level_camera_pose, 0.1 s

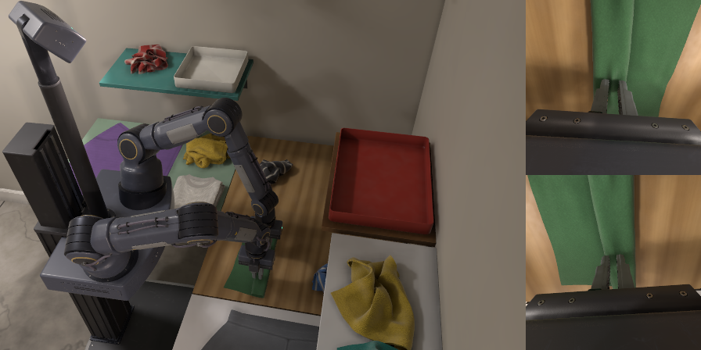R -46 1374 932, 0 100 0, 98 0 -22, 10. L -18 1375 1054, 0 100 0, -97 0 22, 13. Base. Camera 2154, -1 70 72, 100 2 0
R489843483500600500598500478010 L495844514500600500403500522013 B500500500

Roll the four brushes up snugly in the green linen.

R488841483500600500598500478016 L495841514500600500403500522018
